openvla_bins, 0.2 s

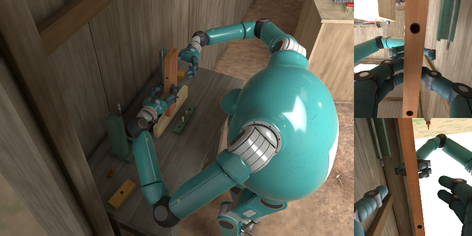R 7 -188 1329, -41 71 -57, 91 27 -33, 75, tips 0 -46 145, 12 45 147, -12 45 147. L -34 -117 1270, 42 -64 65, -91 -31 28, 15, tips 0 16 145, 12 -16 147, -12 -17 146. Base. Camera 1162, 0 -66 -75

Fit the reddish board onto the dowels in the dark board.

132 123 134 128 155 118 221 128 121 128 128 135 128 128 135 128 124 128 131 102 120 138 1 128 128 128 128 128 128 128 128 128 128 128 128
